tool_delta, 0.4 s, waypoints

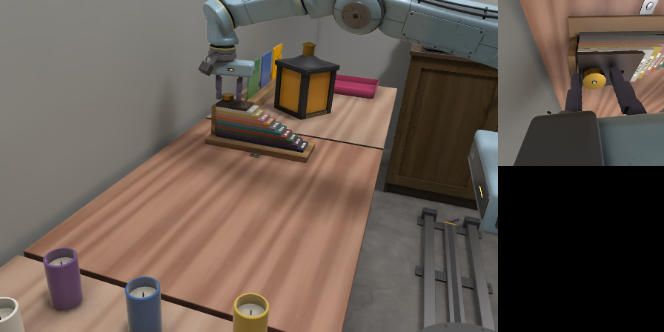R -53 338 1088, 0 100 -1, 99 0 -14, 38. Base. Camera 459, 2 44 90, 100 -5 0

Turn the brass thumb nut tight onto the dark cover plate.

R496503499500500467500 B500500500
